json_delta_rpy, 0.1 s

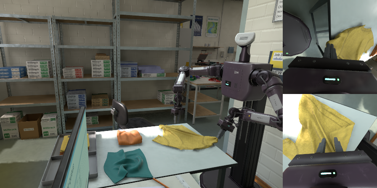R 470 -184 76, 0 0 -100, -94 -34 0, 28. L 274 100 55, 44 -6 -90, 89 -13 44, 0. Base. Camera 1134 1094 662, -26 -94 -24, -97 26 2

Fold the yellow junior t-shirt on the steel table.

{"right": {"position": {"x": -0.3, "y": 0.1, "z": -0.3}, "rotation": {"roll": 0.0, "pitch": 0.0, "yaw": 0.3}}, "left": {"grip": 0.01}}
